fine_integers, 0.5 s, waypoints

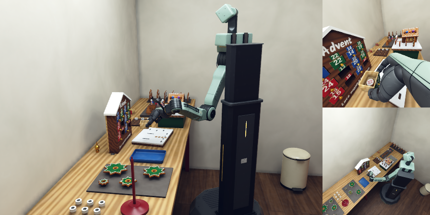R 5 616 1020, 26 66 -70, 93 -37 0, 33, tips 19 21 148, 20 92 150, 8 54 75, -13 52 67. Base. Camera -1640 1094 1611, 91 -31 -28, -33 -94 -2
479,61579,101955,-21117,-14323,-8854,3328,1866,2053,14829,2013,9170,14972,810,5410,7533,-1345,5164,6749,0,0,0

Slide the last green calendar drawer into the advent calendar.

5507,69804,102068,-21081,-14250,-8930,1772,2169,3952,14529,2158,7294,14653,808,5413,7524,-1344,5173,6751,1,0,2
